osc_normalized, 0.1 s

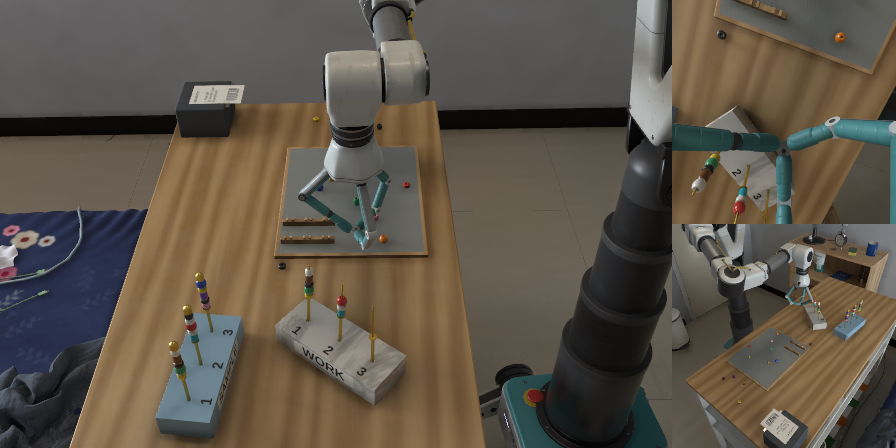R 470 -13 936, 0 0 -100, -95 30 0, 10, tips 0 -11 167, 9 5 167, -10 6 167. Base. Camera 552 836 1729, -4 -75 -66, -100 9 -4

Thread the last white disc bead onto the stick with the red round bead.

[0.030, 0.128, 0.030, 0.002, -0.002, 0.013, 1.00, 0.000, 0.000, 0.000, 0.007, 0.004, 0.010, 0.000, 0.000, 0.000, 0.000, 0.000, 0.000]
